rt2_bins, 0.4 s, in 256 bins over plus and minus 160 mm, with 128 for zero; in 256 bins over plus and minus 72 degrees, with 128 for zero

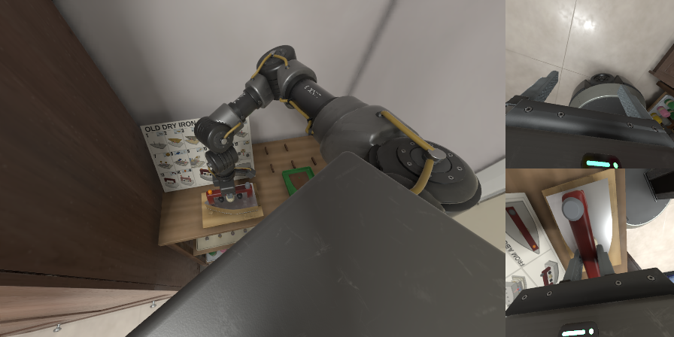R 406 -181 919, -1 1 -100, -88 48 1, 26. L -58 453 487, 0 0 -100, 93 -36 0, 110. Base. Head -40 55. Camera 105 -45 1526, 44 -37 -82, -64 -77 0

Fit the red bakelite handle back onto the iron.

0 127 130 128 128 129 135 232 128 128 128 128 128 128 0 128 128 128 128 128
